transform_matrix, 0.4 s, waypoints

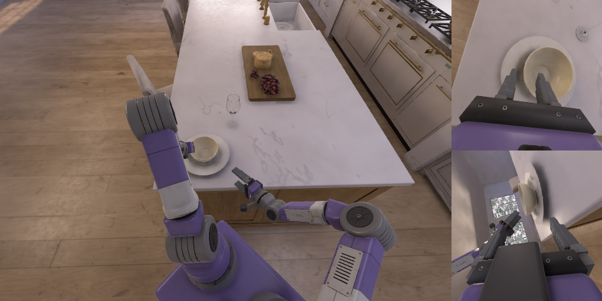R 335 277 1029, 9 97 -21, -2 -21 -98, 94. L 285 553 1037, 46 35 -82, 74 -66 13, 40. Camera 21 49 1816, 41 38 -83, 69 -73 0
right matrix: 0.996 -0.015 0.086 0.335 -0.087 -0.212 0.973 0.277 0.004 -0.977 -0.212 1.029; gripper: 0.094
left matrix: 0.498 0.736 0.459 0.285 0.661 -0.664 0.348 0.553 0.561 0.130 -0.818 1.037; gripper: 0.040

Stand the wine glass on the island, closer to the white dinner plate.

right matrix: 0.996 -0.016 0.086 0.336 -0.088 -0.212 0.973 0.277 0.003 -0.977 -0.213 1.028
left matrix: 0.550 0.688 0.473 0.366 0.601 -0.720 0.347 0.544 0.579 0.094 -0.810 1.077; gripper: 0.078
